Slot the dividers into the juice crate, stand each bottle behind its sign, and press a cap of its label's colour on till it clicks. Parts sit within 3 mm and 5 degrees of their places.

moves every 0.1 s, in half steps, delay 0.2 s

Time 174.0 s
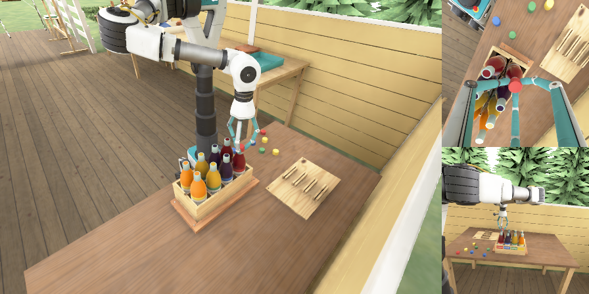C540 R521626398503600496567495426024t500480698i515509698m484509698e431532414

R500496503
R500488503
R500486503
R502484501
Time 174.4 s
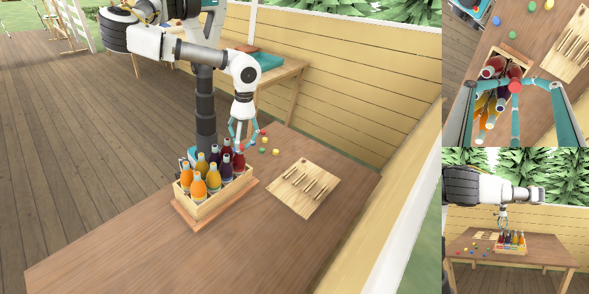C540 R521626398502600497567496426024t500480698i515509698m484509698e431531414

hold
hold
hold
hold
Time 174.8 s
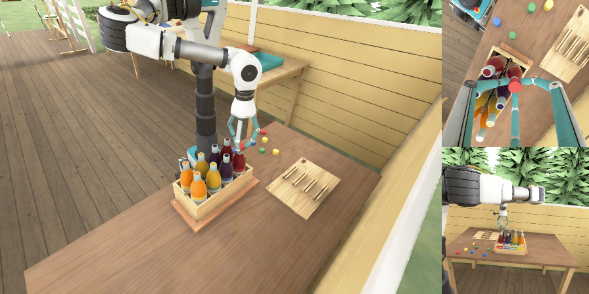C540 R521625398502600497567496426024t500480698i515509699m484509698e431530414

R500496503
hold
R500496503
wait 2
R502490504
R501482506498500499500
R499476504
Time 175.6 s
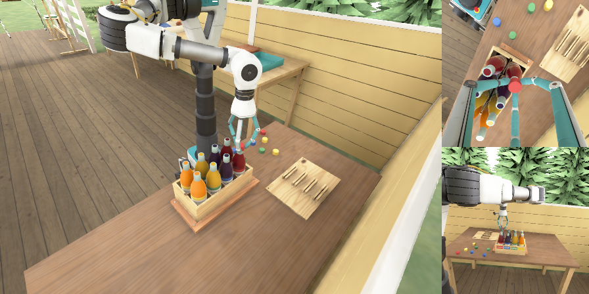C540 R521624398502600497567496426024t500480698i515509699m484509698e431530414

R499476504
hold
hold
hold
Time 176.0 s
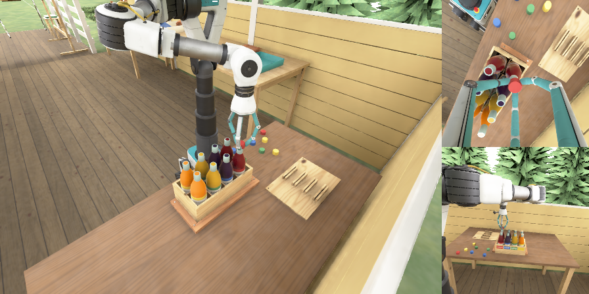C540 R521621398503600496567495426024t500480698i515509699m484509698e430529414

hold
R499502504
R498506506
R498512506
R498514503
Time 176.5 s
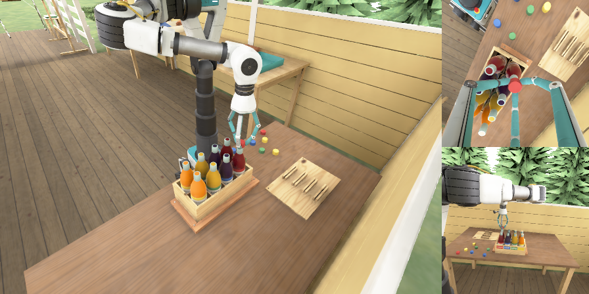C540 R521621399503600496567495426024t500480698i515509699m484509698e430529414

R499520502
R500526503
R502530504
R502532504
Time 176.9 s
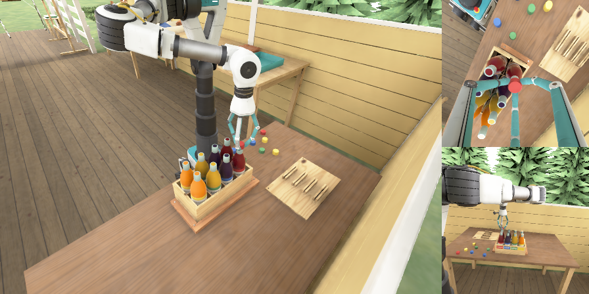C540 R520624399503600496567495426024t500480698i515509699m484509698e430531414

R500532503
R498538503
R498538503
R498532503
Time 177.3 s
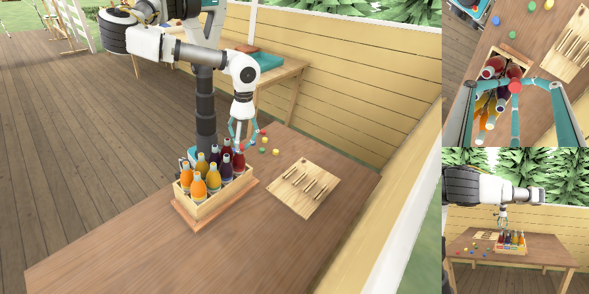C540 R521627399503600496567494426024t500480698i515509698m484509698e430532414

R500508503
R498494503e497494500
R500484503e496484499
R502476501e496484499
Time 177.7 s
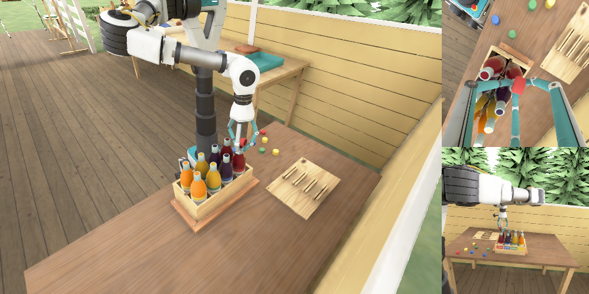C540 R521629399503600496567495426017t500484697i512507697m487507697e431533414

R503472502
R504472501
hold
R503488502
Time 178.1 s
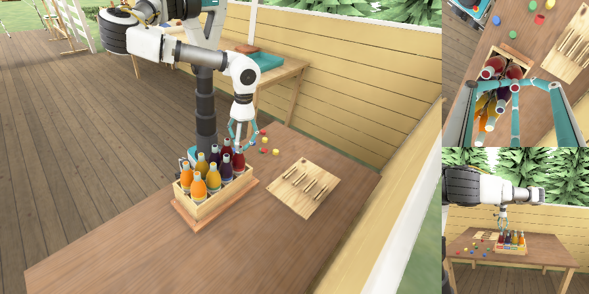C540 R521626398503600497567496426017t500484697i512507697m487507697e430531414

hold
R500488503
hold
hold
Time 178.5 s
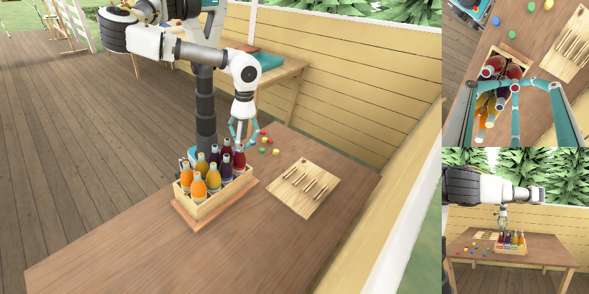C540 R521625398503600497567495426017t500484697i512507697m487507697e431531414

hold
hold
hold
hold
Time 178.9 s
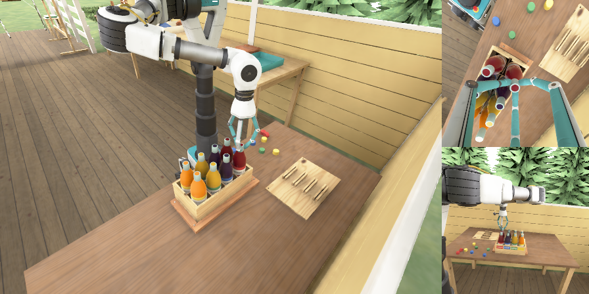C540 R521625398503600496567495426017t500484697i512507697m487507697e431530414

hold
hold
hold
R500502503
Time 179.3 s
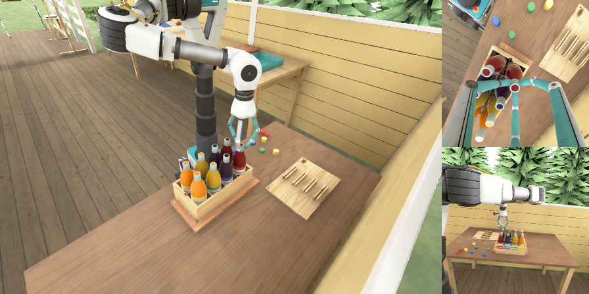C540 R521625398503600496567495426017t500484697i512507697m487507697e430530414

R499510504
R499514504
R499512504
R500510503
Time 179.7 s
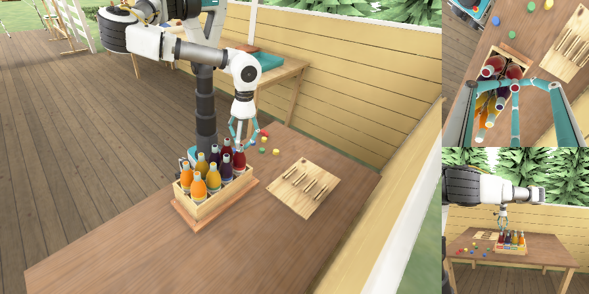C540 R521626398503600497567496426017t500484697i512507697m487507697e431531414

R500506503
R500502503
hold
hold
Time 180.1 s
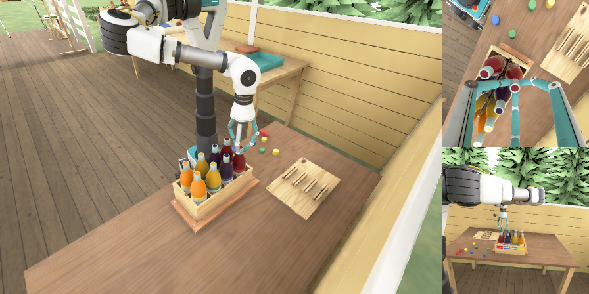C540 R521628398503600496567495426017t500484697i512507697m487507697e431532414

R500504503t500511497i485492494m516492494
Rt500500501i500500501m500500501
Rt500499500i501500500m499500500
Rt500499500i501501500m499501500
Rt500499499i501501499m499501499
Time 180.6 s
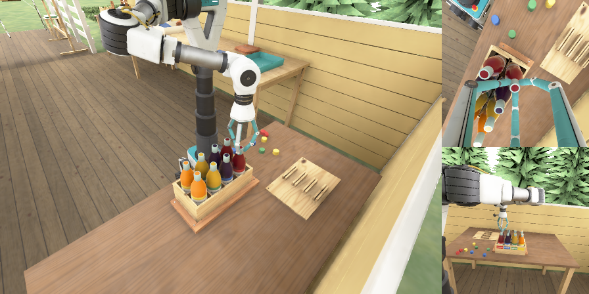C540 R521628398503600496567495426020t500482698i513508698m486507698e431532414

Rt500498500i502501500m498501500
Rt500490501i510506501m490506501
Rt500486502i511506502m490506502
Ri510505501m492505501
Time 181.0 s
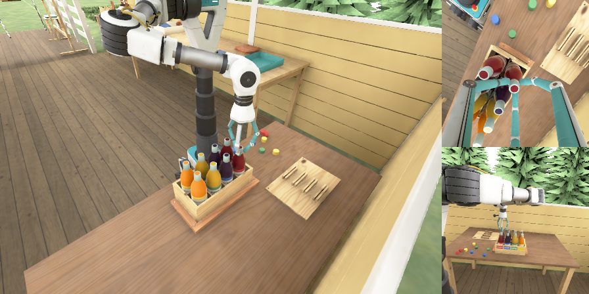C540 R521629398503600496567495426025t500478697i515509697m484509698e431533414

Rt500498501i505502501m496503501
R500486503
R500464503
R500442503
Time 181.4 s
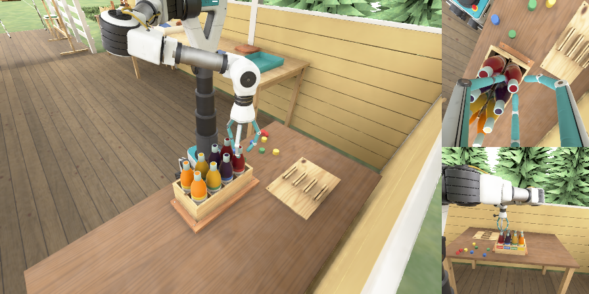C540 R521629398503600496567495426049t500467699i526515699m474515699e431533414

R500426503
R505434511e496470499
R514454525e506478499
R526484549500506500500e520492497
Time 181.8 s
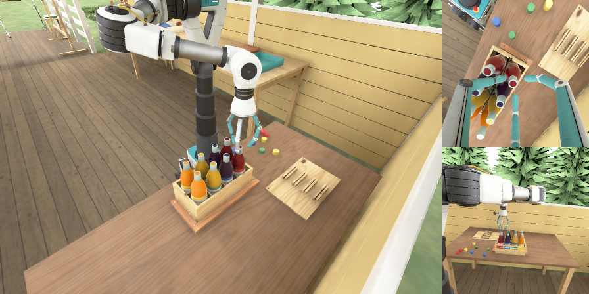C540 R521620398503600496567495426049t500469699i527515699m473516700e430528414

R542508575500514500500e540506497
R554524599502522501500
R562528612502530501500
R566534620503534500500
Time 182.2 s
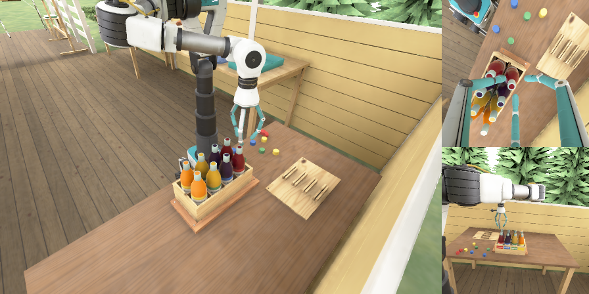C540 R525618406503600496564495423049t500469699i527515699m473516700e435528413

R565538622503538500500
R566540620503540500500e578536508
R564544619503544500500e585538513
R565548617503544500500e589542518
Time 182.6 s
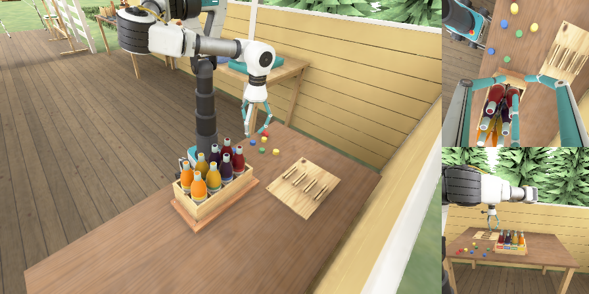C540 R536624425502600497548497412049t500469699i527515699m473516700e448534414

R562554618503544500500e585550523
R562558615503542500500e586556528
R560564611503542500500e584560534
R560568611503540500500
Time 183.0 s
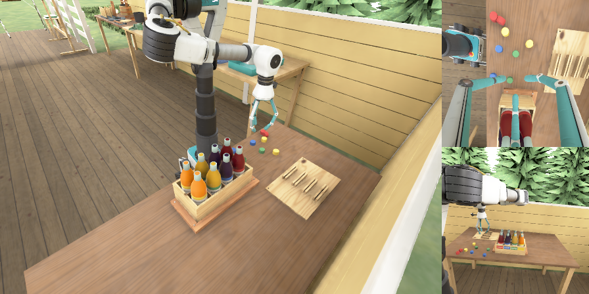C540 R545631442501600498528498404049t500469699i527515699m473516700e460539416

R560570608502536501500
R558572607500534500500
R558574604500530500500
R556576603501526498500e571564562
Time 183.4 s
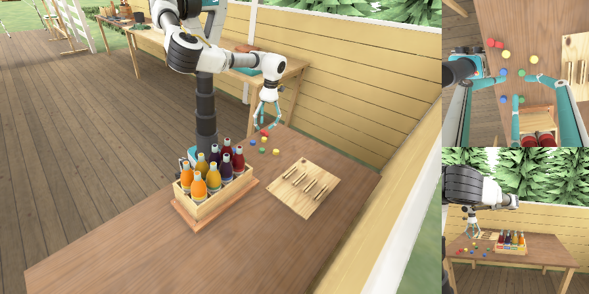C540 R555643460500600499505500400049t500469699i527515699m473516700e474549423

R552578598501518498500
R545574585
R533564566
R521546543
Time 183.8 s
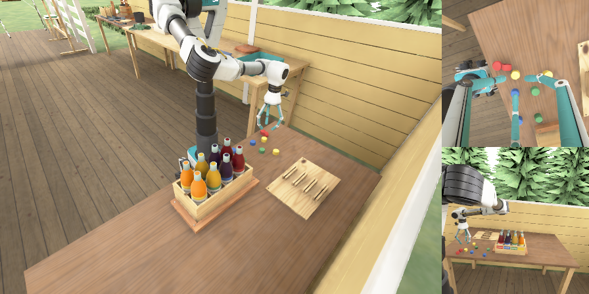C540 R565657478499600500489500401049t500469699i527515699m473516700e490562436

R511526523
hold
hold
hold
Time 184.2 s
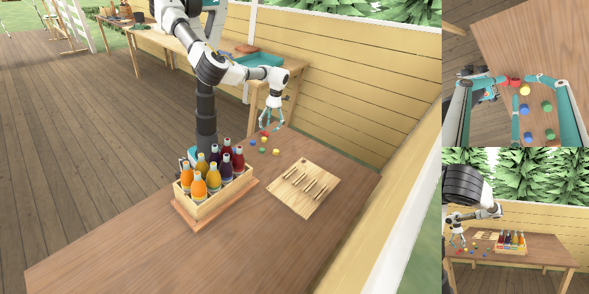C540 R569665485500600500488500401049t500469699i527515699m473516700e493567441

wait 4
R502500501
hold
hold
hold
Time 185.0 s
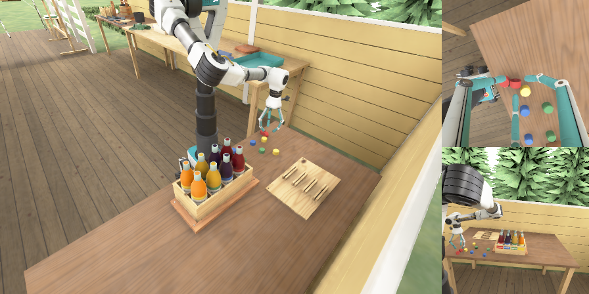C540 R569665485500600500488500401049t500469699i527515699m473516700e493567441

R500512503
R500526503
R502534504
R504532505
R505522504e506508509
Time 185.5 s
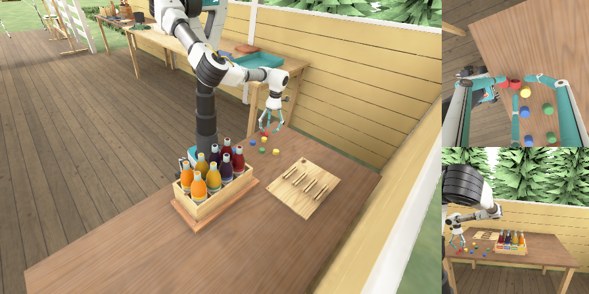C540 R569668485500600500488500401049t500469699i527515699m473516700e493569442

R506510505e508500506
R506500505500502500500
R509494504
R509492504
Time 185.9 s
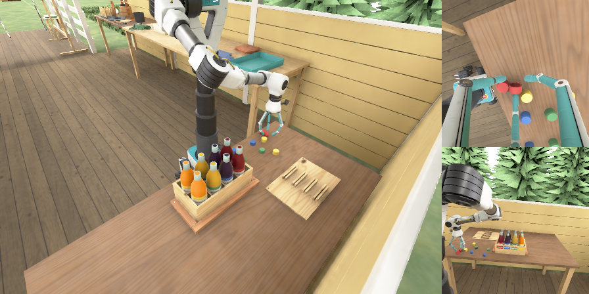C540 R570671485500600500488500401049t500469699i527515699m473516700e494569443

R511490505
R512492507
R514492508
R516494509
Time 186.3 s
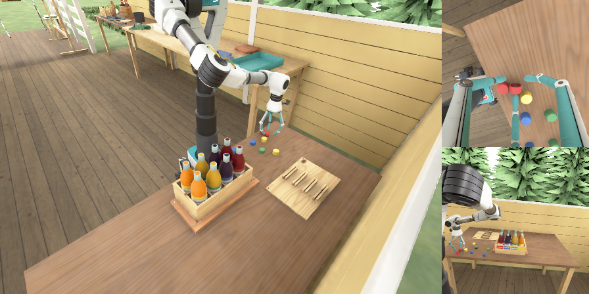C540 R571670486500600500487500401049t500469699i527515699m473516700e495569444

R516494509
R516496509
R513498509
R511500508
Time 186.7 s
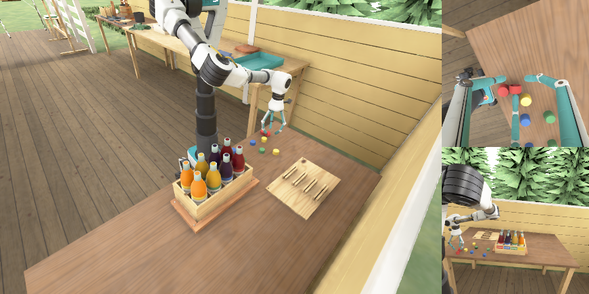C540 R574669487500600500487500401049t500469699i527515699m473516700e497569445

R510500507
R500498503
R490496497
R482494494
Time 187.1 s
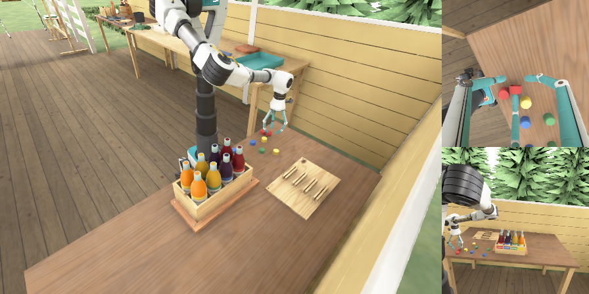C540 R576669488500600500487500401049t500469699i527515699m473516700e498569447

R480494493
R487496498
hold
hold
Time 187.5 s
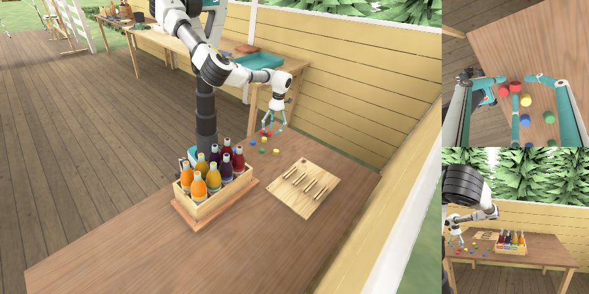C540 R573669487500600500487500401049t500469699i527515699m473516700e496569445

hold
R495492504500492500500t500503500i498499500m502499500
R491486506500484500500t500506499i492496498m508495498
R488480509500472500500t500502500i499499500m501499500e502478487
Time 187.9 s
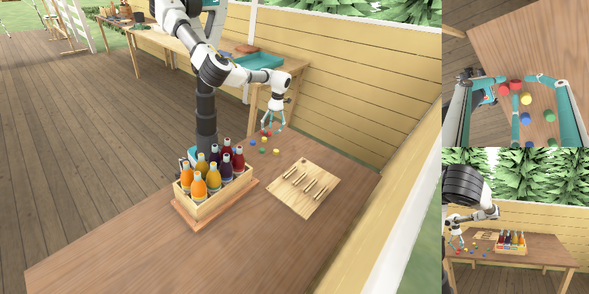C540 R573669487500600500488500401048t500469699i526515699m474515700e495569444

R487478511500462500500e505472486
R487478511499456502500i503502501m497502501
R488478509500452500500
R488478509500452500500
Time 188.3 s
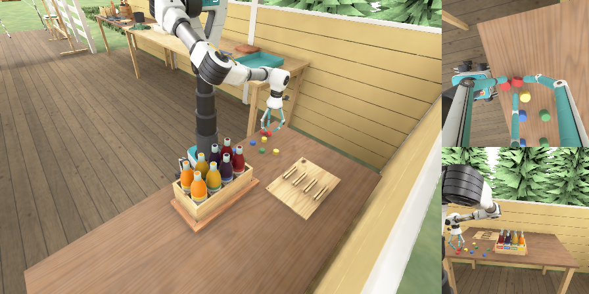C540 R571665488500600500507500400044t500472699i525514699m475514699e496565442

R490478507500452500500
R490478507500452500500
R490478507500450500500
R490476507500450500500e504470488
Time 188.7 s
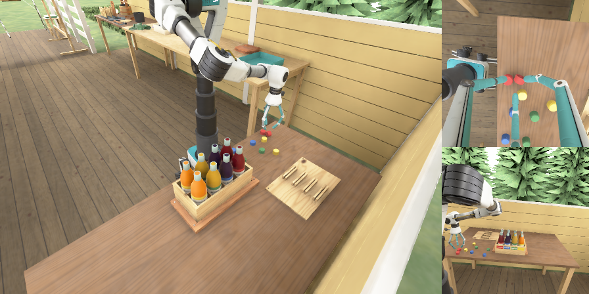C540 R569662489500600500534500406044t500472699i525514699m475514699e496561440

R490476507499450502500e507466490
R490474507499452502500e507466490
R490472510499452502500e507466490
R488470509500452500500
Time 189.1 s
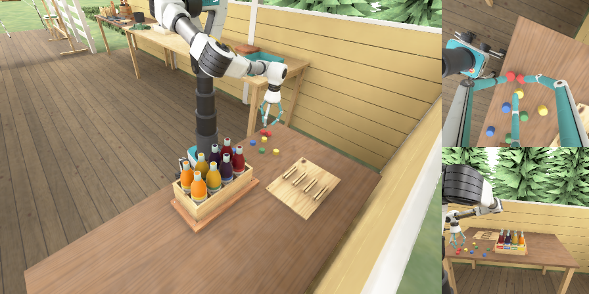C540 R567658489500600500559500419044t500472699i525514699m475514699e497556438

R488466509500452500500
R486464509500458500500
R487464511500466500500
R490486510500478500500
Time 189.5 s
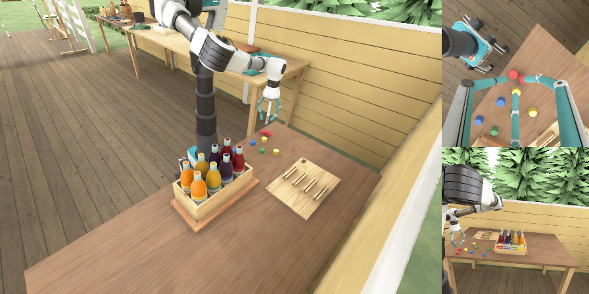C540 R565653491500600500579500438044t500472699i525514699m475514699e497551436

R494516508
R496558505
R499586504e502548521
R499590502e503548522
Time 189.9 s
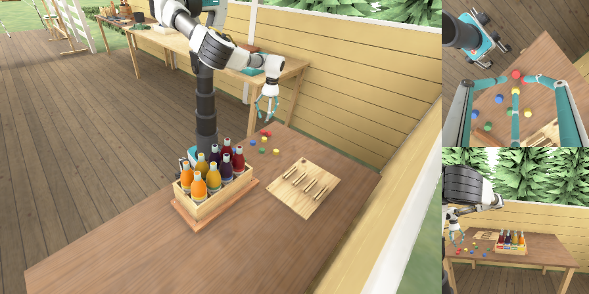C540 R564655491500600500584500446044t500472699i525514699m475514699e497552436

R500576503
R499550502
hold
hold
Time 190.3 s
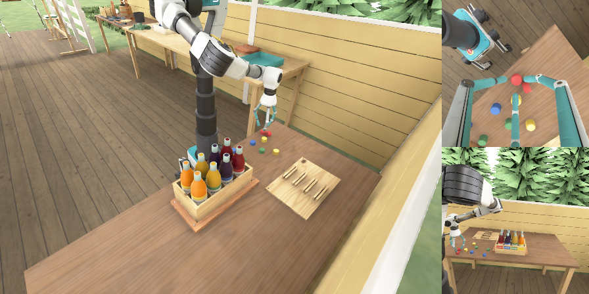C540 R564668492500600500584500446044t500472699i525514699m475514699e497559440

hold
hold
R503512502
R505526504
R505534504
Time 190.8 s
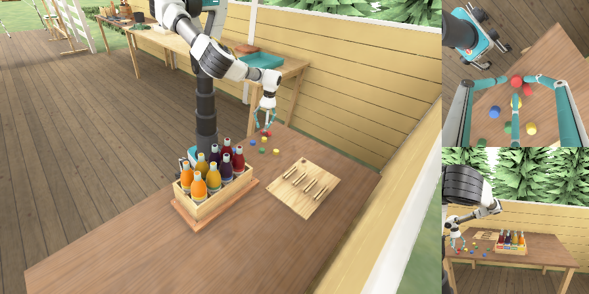C540 R563669492500600500584500446044t500472699i525514699m475514699e497560440

R503532502
R502522501
hold
hold
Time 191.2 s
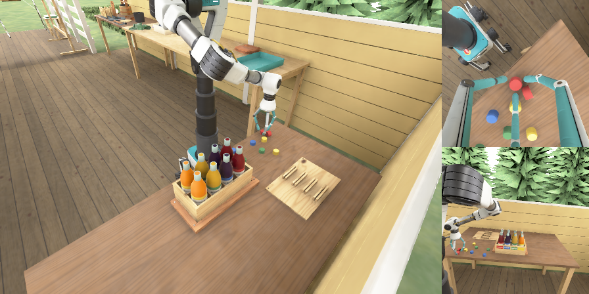C540 R564674492500600500584500446044t500472699i525514699m475514699e497563442

hold
hold
Rt500505500i496498500m504497500
hold
Rt500505500i496498500m504498500
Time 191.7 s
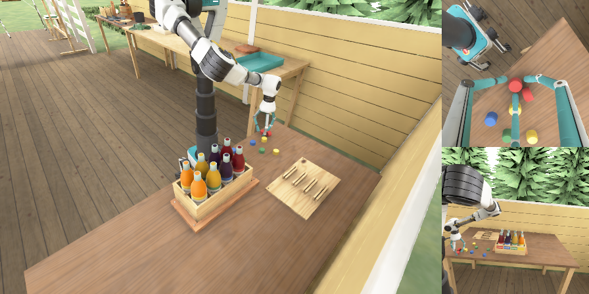C540 R564675492500600500584500446042t500473699i524514699m476514699e497563442

Rt500505500i496498500m504498500
Rt500505500i496497500m504498500
Rt500505500i496497500m504498500
Rt500501500i500499500m501500500
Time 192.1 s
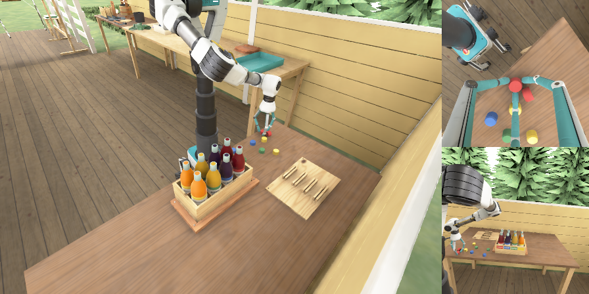C540 R564675492500600500584500446029t500480699i519511699m481511700e497563442

Rt500507498i490494497m510494497
Rt500515494i480489492m520488492
Rt500521492i473485489m526484489
R500488503
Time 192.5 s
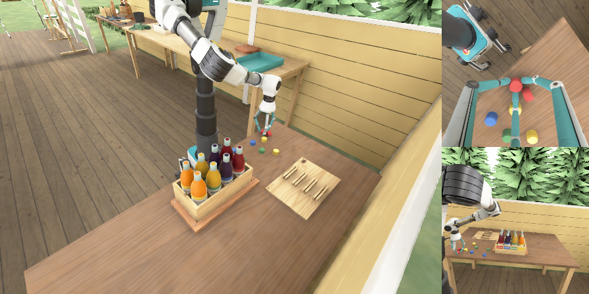C540 R564675491500600500584500446026t500482699i518510699m483510699e497563442

R500470503t500518494i475485489
R497452498
R490444490e492462474
R480434473e478454462
